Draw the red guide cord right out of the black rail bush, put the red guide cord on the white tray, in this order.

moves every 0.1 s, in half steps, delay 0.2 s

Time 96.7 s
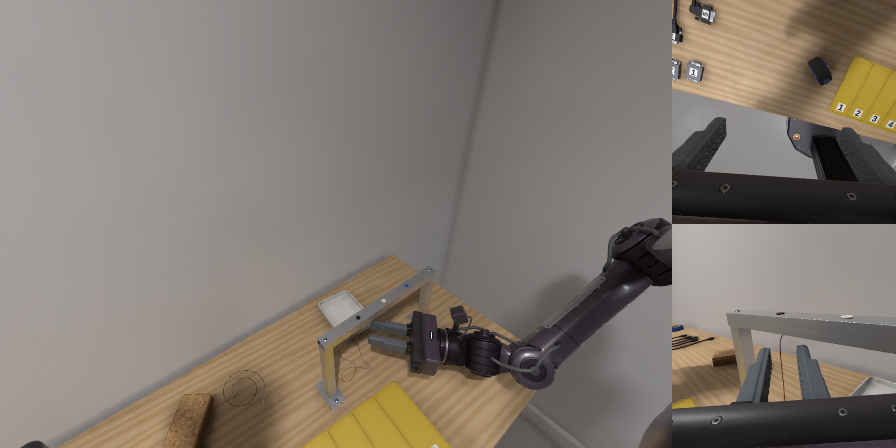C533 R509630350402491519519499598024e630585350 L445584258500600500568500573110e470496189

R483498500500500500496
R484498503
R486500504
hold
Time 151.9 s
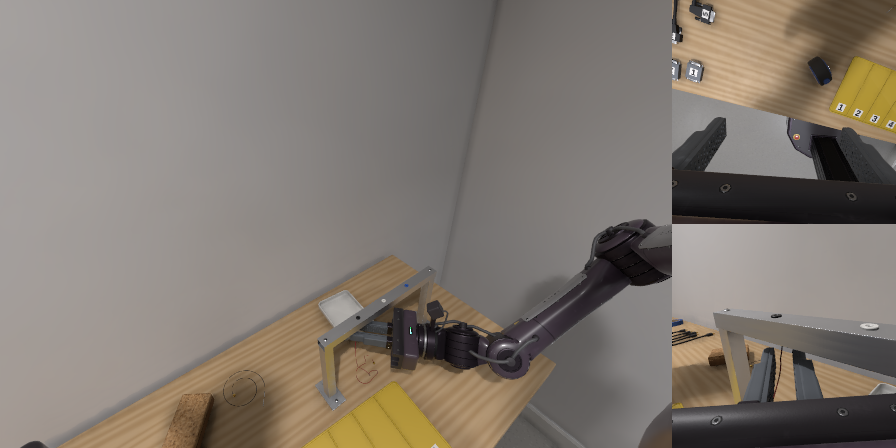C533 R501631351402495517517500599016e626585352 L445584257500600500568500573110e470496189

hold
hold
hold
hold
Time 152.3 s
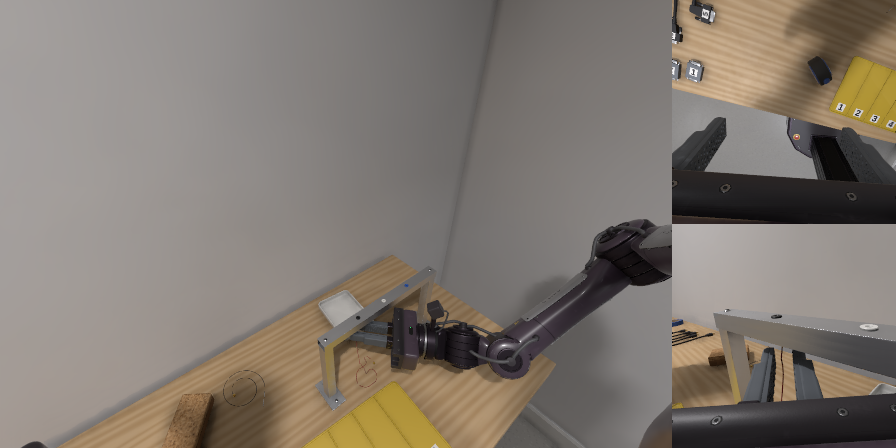C533 R501631351402495517517500599016e626585352 L445584257500600500568500573110e470496189

hold
hold
hold
hold
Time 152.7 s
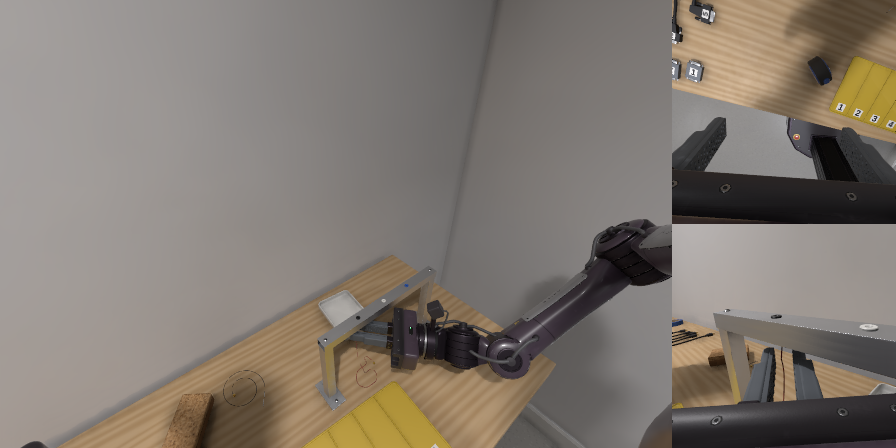C533 R501631351402495517517500599016e626585352 L445584257500600500568500573110e470496189

hold
hold
hold
hold
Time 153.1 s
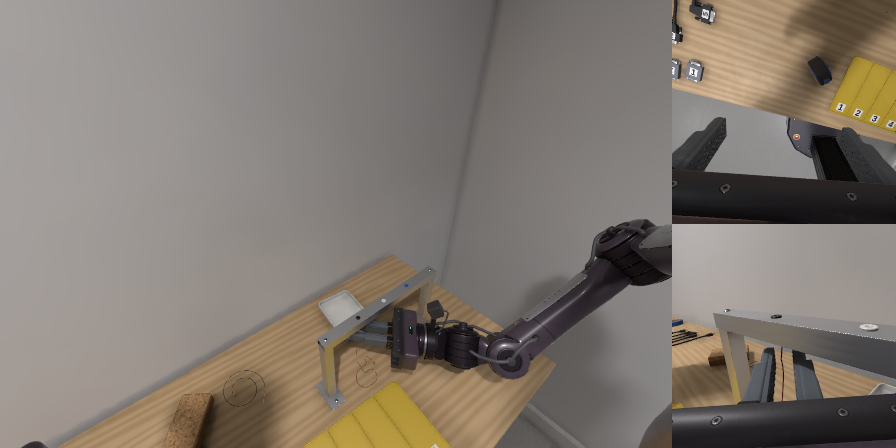C533 R501631351402495517517500599016e626585352 L445584257500600500568500573110e470496189

R502500501498510499507
R504500501499520497516
R504498501501528498500
R501498503500532500519e481534476
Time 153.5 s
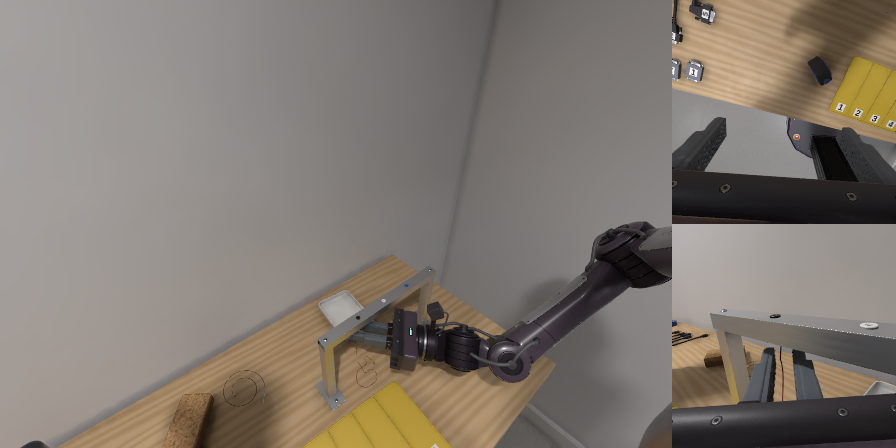C533 R502631352403496524524500597016e626587350 L445584258500600500568500573110e470496189

R503502503500534500500
R502500505501534498500
R502500505498534499500
R502498505500534500500
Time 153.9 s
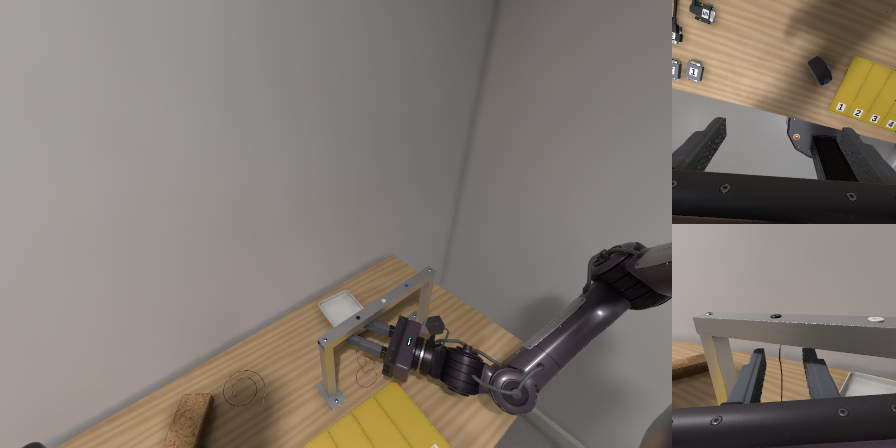C533 R502631353414497551551500586035e621595344 L445584257500600500568500573110e470496189

R503498503500534500500
R502498505500534500500
R503498503499534502500e462540432
R505498504499534502500e464540422
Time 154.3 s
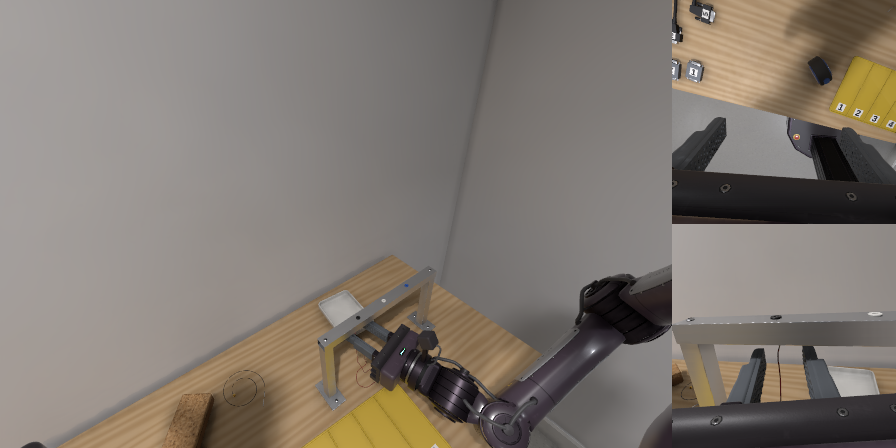C533 R502631354430497571571500570035e614604333 L445584257500600500568500573110e470496189

R507498505500534500500e460534420
R509496505500534500500e455528421
R509494505500534500500e449520421
R507494505500534500500e447514422
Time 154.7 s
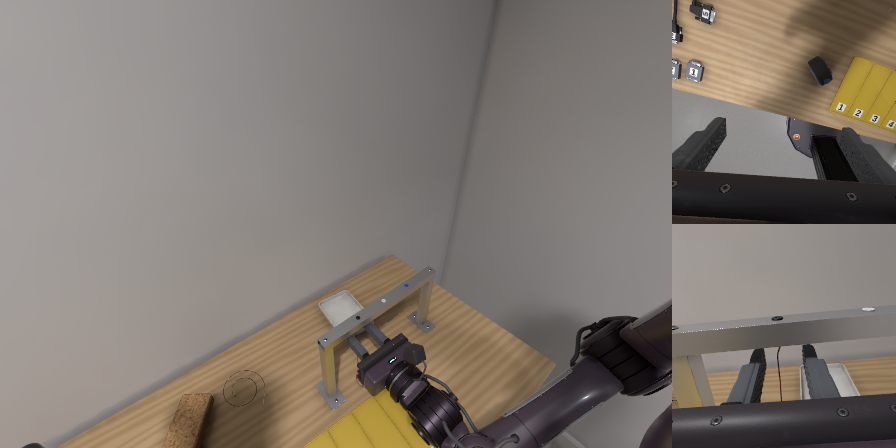C533 R503631355448497585585500552035e606612316 L445584257500600500568500573110e470496189

R508492503500530500500e452508424
R508490503500524500500e462504432
R508492501500514500500e478500461
hold
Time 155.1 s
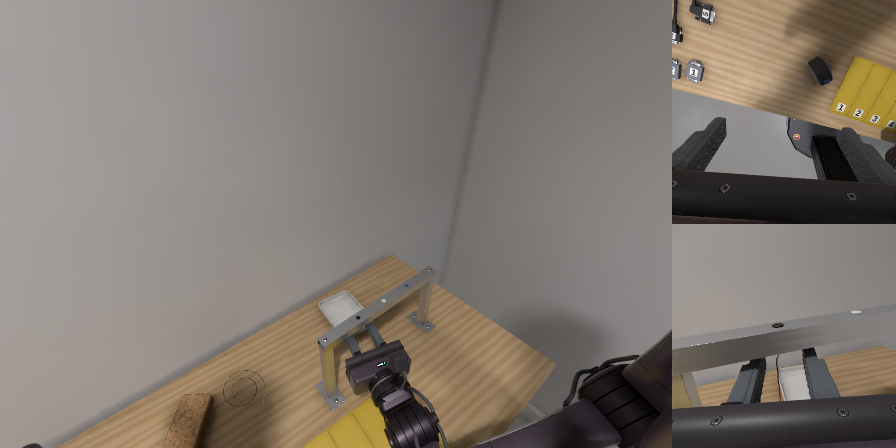C533 R504629356470497595595500530035e596614299 L445584257500600500568500573110e470496189

hold
hold
R500494500499500502487
R500490500499500502480e499500489
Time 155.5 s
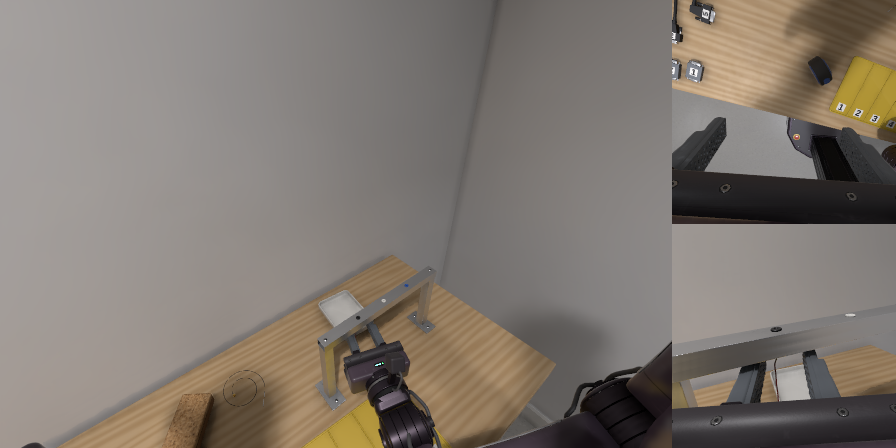C533 R504629356470497595596500530035e595614298 L445584257500600500568500573110e470495189

R501490498e501500484
R503492499e502500488
Re500500494
hold
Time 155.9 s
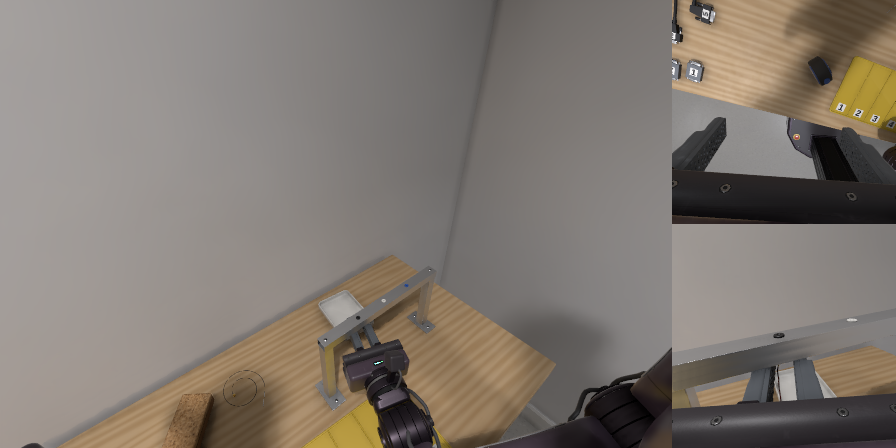C533 R504628355470497595595500530015e596614295 L445584257500600500568500573110e470496189

hold
R504496501500500500485
hold
hold
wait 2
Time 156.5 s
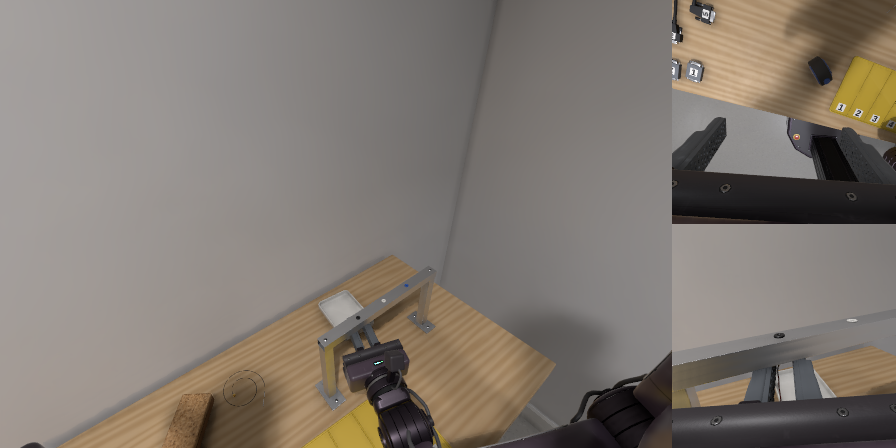C533 R504628356470497595596500530011e596614295 L445584257500600500568500573110e470496189

hold
hold
hold
hold
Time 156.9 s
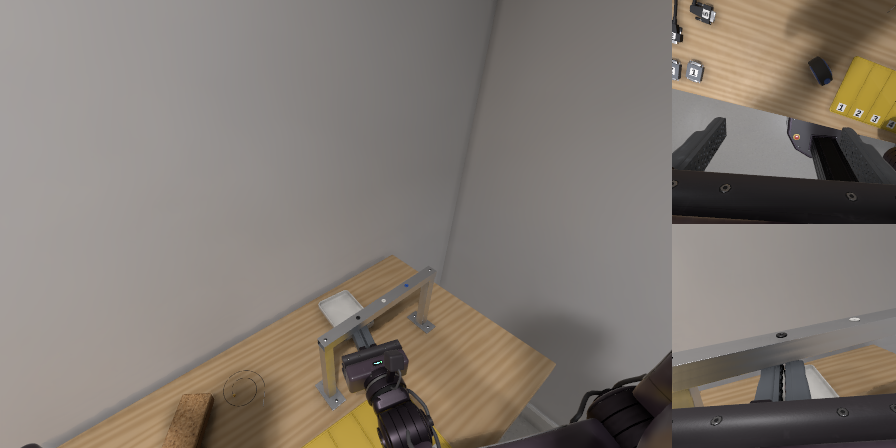C533 R503628355470498595595501530003e596614295 L445584257500600500568500573110e470496189

R508494503
hold
hold
hold
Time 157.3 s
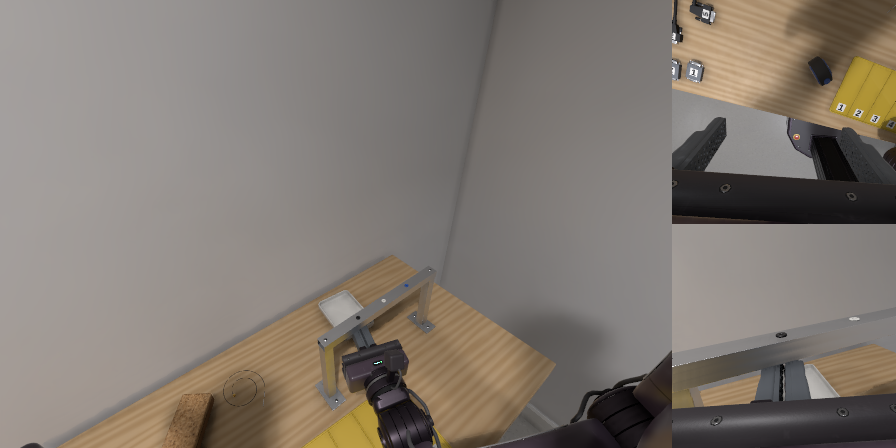C533 R503628355470498595595501530002e596614295 L445584257500600500568500573110e470496189

hold
hold
hold
hold
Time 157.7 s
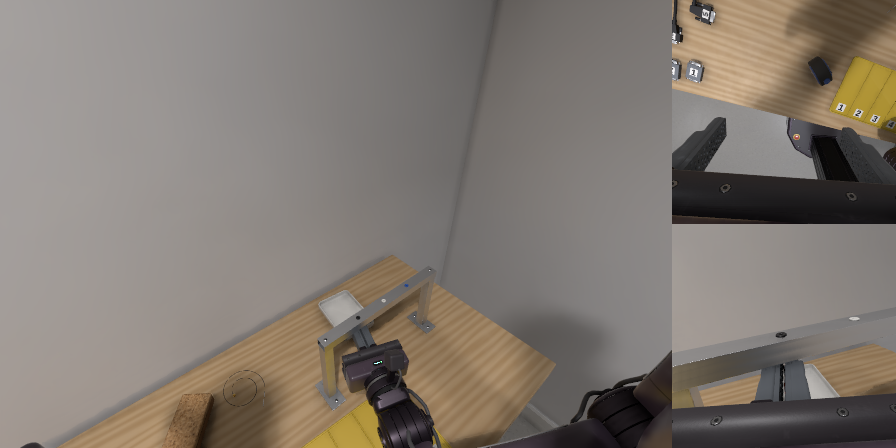C533 R503628355470498595595501530002e596614295 L445584257500600500568500573110e470496189

hold
hold
hold
hold
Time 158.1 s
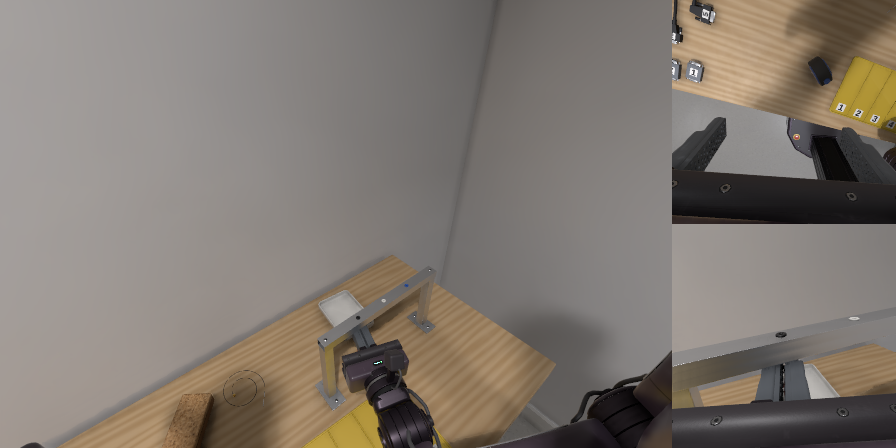C533 R503628355470498595595501530002e596614295 L445584257500600500568500573110e470496189

hold
R506496502
R506498502e495498490
hold
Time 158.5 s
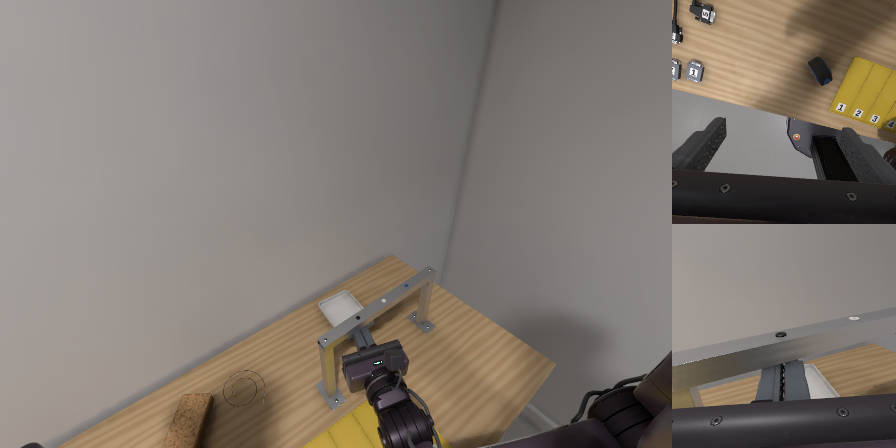C533 R503628355470498595595501530002e596614295 L445584257500600500568500573110e470496189

hold
hold
hold
hold
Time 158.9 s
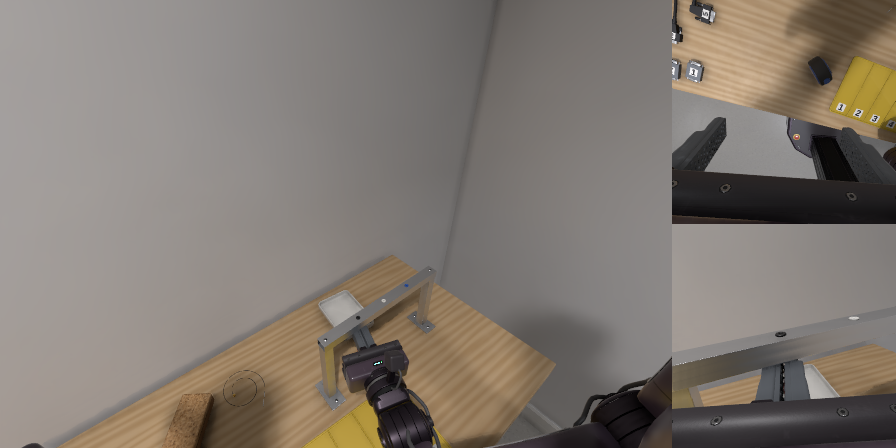C533 R503628355470498595595501530002e596614293 L445584257500600500568500573110e470495189

hold
hold
hold
hold
